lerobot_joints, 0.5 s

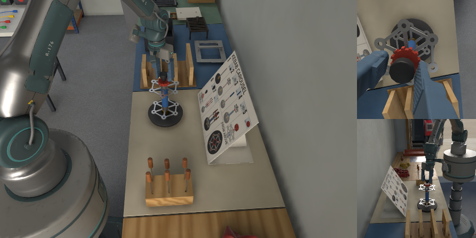R joints -34 43 97 -1 39 -4, 521 322 241, 2 0 -100, -62 78 -1, 43. Torso joints 375. Base. Camera 221 -485 944, 29 59 -75, 90 -43 1
{"j1.pos": -33.6, "j2.pos": 43.0, "j3.pos": 96.6, "j4.pos": -1.2, "j5.pos": 39.3, "j6.pos": -4.0, "grip.pos": 48, "t1.pos": 375.2, "forward.pos": 0.0, "left.pos": 0.0, "turn_left.pos": 0.0}

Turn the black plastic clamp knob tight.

{"j1.pos": -32.2, "j2.pos": 41.4, "j3.pos": 99.9, "j4.pos": -0.8, "j5.pos": 37.7, "j6.pos": -69.2, "grip.pos": 48, "t1.pos": 375.2, "forward.pos": 0.0, "left.pos": -0.1, "turn_left.pos": 0.0}
